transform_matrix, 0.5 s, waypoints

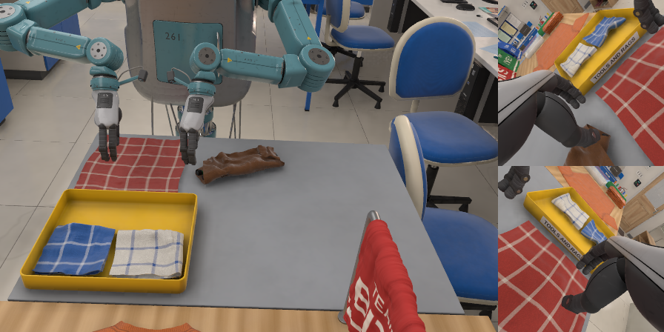R 507 -140 82, 1 0 -100, 100 9 1, 52, tips 15 13 124, 21 80 125, 4 80 126. L 507 49 82, 1 0 -100, -100 8 -1, 51, tips 15 -14 124, 21 -80 125, 4 -80 125. Base. Camera 1443 171 685, -83 2 -56, -1 100 5
right matrix: -0.086 0.996 0.006 0.507 0.996 0.086 -0.003 -0.140 -0.003 0.006 -1.000 0.082; gripper: 0.052; thumb: 0.015 0.013 0.124; index: 0.021 0.080 0.125; middle: 0.004 0.080 0.126
left matrix: -0.082 -0.997 0.005 0.507 -0.997 0.082 0.002 0.049 -0.003 -0.005 -1.000 0.082; gripper: 0.051; thumb: 0.015 -0.014 0.124; index: 0.021 -0.080 0.125; middle: 0.004 -0.080 0.125
base: 0.000 0.000 0.000

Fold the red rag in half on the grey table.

right matrix: -0.086 0.996 0.007 0.506 0.996 0.086 -0.002 -0.139 -0.003 0.007 -1.000 0.082; middle: 0.004 0.081 0.126
left matrix: -0.081 -0.997 0.006 0.507 -0.997 0.081 0.003 0.049 -0.003 -0.006 -1.000 0.082; thumb: 0.015 -0.013 0.124
base: -0.054 -0.055 0.000
